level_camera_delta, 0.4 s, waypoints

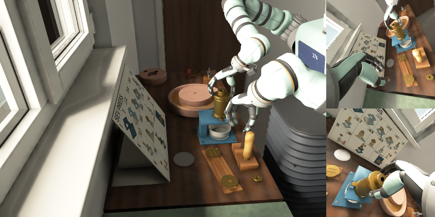R 192 471 862, 0 100 -1, -95 1 32, 54, tips 12 6 105, 18 73 105, 3 73 105. L 185 409 577, 0 100 0, 60 0 -80, 25, tips 13 -20 104, 18 -58 105, 3 -58 105. Base. Camera 661, -3 52 86, 100 5 0

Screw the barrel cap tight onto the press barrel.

R499500500501509501505t500497500i500503500m500502500 L500500500500500500501t500499500i501499500m500500500 B500500500
